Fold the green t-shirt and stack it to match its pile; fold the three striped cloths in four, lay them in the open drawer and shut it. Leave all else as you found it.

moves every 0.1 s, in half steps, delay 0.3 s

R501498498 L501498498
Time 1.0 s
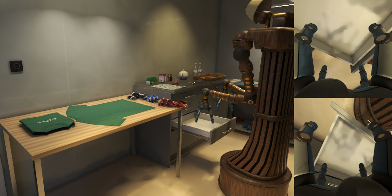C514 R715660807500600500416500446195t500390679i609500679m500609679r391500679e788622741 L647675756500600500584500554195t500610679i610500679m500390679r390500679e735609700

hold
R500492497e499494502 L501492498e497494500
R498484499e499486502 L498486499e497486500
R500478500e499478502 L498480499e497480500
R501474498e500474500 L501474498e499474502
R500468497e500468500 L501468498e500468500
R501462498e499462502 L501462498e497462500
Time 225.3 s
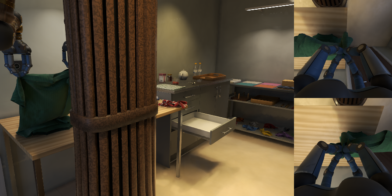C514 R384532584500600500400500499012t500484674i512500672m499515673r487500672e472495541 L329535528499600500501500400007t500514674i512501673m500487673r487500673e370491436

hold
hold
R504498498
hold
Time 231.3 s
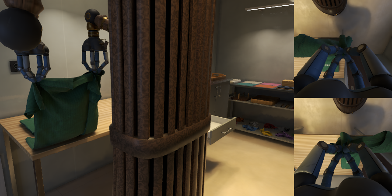C514 R429532538500600500400500497012t500484674i512500672m499515673r487500672e518495496 L374535481500600500502500400007t500514674i512501673m500487673r487500673e417491390

B498499500
B491494500
B482488500
B474482500
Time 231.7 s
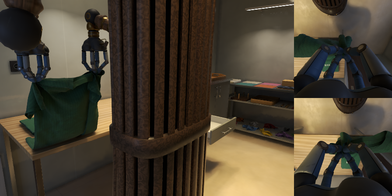C514 R429532538500600500400500497012t500484674i512500672m499515673r487500672e518495496 L374535481500600500502500400007t500514674i512501673m500487673r487500673e417491390

B466477500
B459472499
B453468499
B449465500
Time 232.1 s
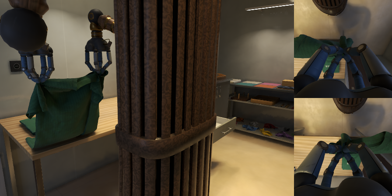C514 R436532537501600500400501497012t500484674i512500672m499515673r487500672e527495494 L381536480500600500503500400007t500514674i512501673m500487673r487500673e425491387

B447464500
B447464499
B448464499
B450465500
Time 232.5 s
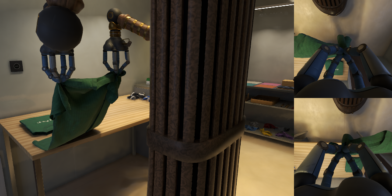C514 R462532532500600500400500498012t500484674i512500672m499515673r487500672e551495490 L407535475500600500502500400007t500514674i512501673m500487673r487500673e450491383

B454468500
B459472499
B465477499
B473482500
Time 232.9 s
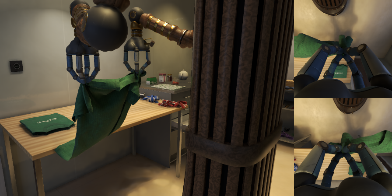C514 R490532528500600500400500498012t500484674i512500672m499515673r487500672e579495485 L436535471500600500502500400007t500514674i512501673m500487673r487500673e478491379

B482487500
B490493500
B498496500
B504492500
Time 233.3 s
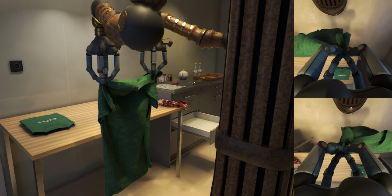C514 R510532525500600500400500498012t500484674i512500672m499515673r487500672e598495482 L455535468499600500502500400007t500514674i512501673m500487673r487500673e497491376

B507482500
B509472501
B511463501
B514455500
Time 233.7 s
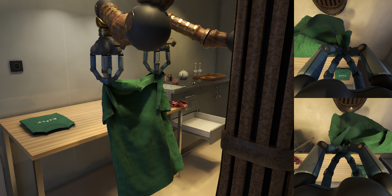C514 R512532525500600500400500498012t500484674i512500672m499515673r487500672e601495483 L458535468499600500502500400007t500514674i512501673m500487673r487500673e500491377

B516449500
B517445501
B519442501
B520441501
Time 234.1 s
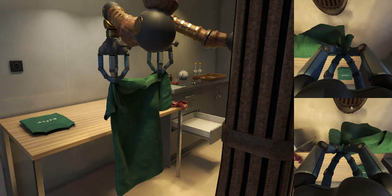C514 R518532537500600500400500498012t500484674i512500672m499515673r487500672e609495497 L463536480500600500502500400007t500514674i512501673m500487673r487500673e508491392

B520441501
B519441501
B518443500
B517448500
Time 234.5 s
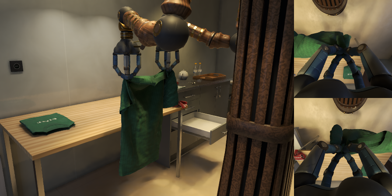C514 R531532564500600500400500497012t500484674i512500672m499515673r487500672e620495522 L477535507500600500502500400007t500514674i512501673m500487673r487500673e520491416

B515453500
B513460501
B510468501
B508477500
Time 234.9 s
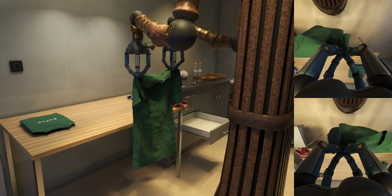C514 R543532589500600500400500497012t500484674i512500672m499515673r487500672e632495546 L489535531499600500503500400007t500514674i512501673m500487673r487500673e531491439

B505486500
hold
hold
hold
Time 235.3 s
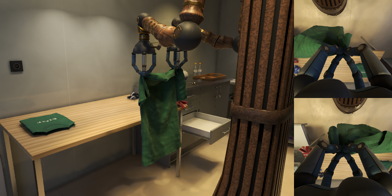C514 R550532603500600499400500497012t500484674i512500672m499515673r487500672e639495560 L496535546499600499503499400007t500514674i512501673m500487673r487500673e538491453

hold
hold
hold
hold
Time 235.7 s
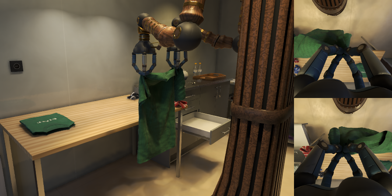C514 R550532603500600500400500497012t500484674i512500672m499515673r487500672e640495561 L496535545499600500503500400007t500514674i512501673m500487673r487500673e539491454

hold
hold
hold
hold
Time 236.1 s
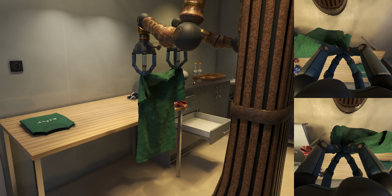C514 R550532603500600500400500497012t500484674i512500672m499515673r487500672e639495561 L496535546500600500503500400007t500514674i512501673m500487673r487500673e539491455

hold
hold
hold
hold
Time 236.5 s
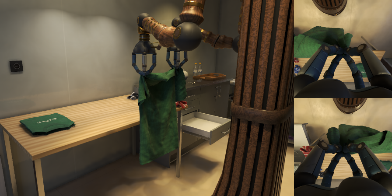C514 R550532603500600500400500497012t500484674i512500672m499515673r487500672e640495561 L496535546500600500503500400007t500514674i512501673m500487673r487500673e539491455

hold
hold
hold
hold
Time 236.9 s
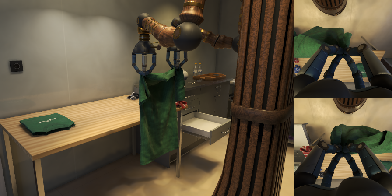C514 R550532603500600500400500497012t500484674i512500672m499515673r487500672e640495561 L496535546500600500503500400007t500514674i512501673m500487673r487500673e539491455

hold
hold
hold
hold
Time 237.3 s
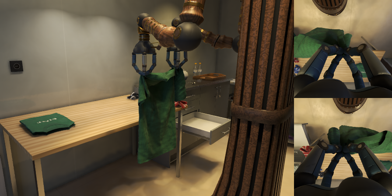C514 R550532603500600500400500497012t500484674i512500672m499515673r487500672e640495561 L496535546500600500503500400007t500514674i512501673m500487673r487500673e539491455

hold
hold
hold
hold
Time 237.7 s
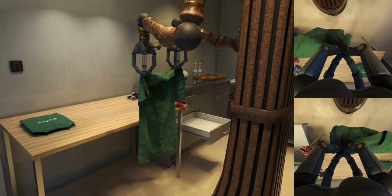C514 R550532603500600500400500497012t500484674i512500672m499515673r487500672e640495561 L496535546500600500503500400007t500514674i512501673m500487673r487500673e539491455

hold
hold
hold
hold
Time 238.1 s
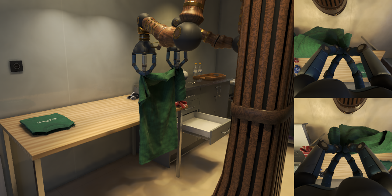C514 R550532603500600500400500497012t500484674i512500672m499515673r487500672e640495561 L496535546500600500503500400007t500514674i512501673m500487673r487500673e539491455

hold
hold
hold
hold
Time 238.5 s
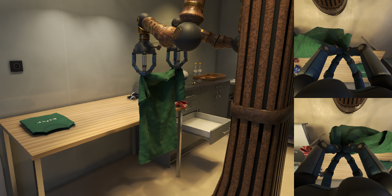C514 R550532603500600500400500497012t500484674i512500672m499515673r487500672e640495561 L496535546500600500503500400007t500514674i512501673m500487673r487500673e539491455

hold
hold
hold
hold
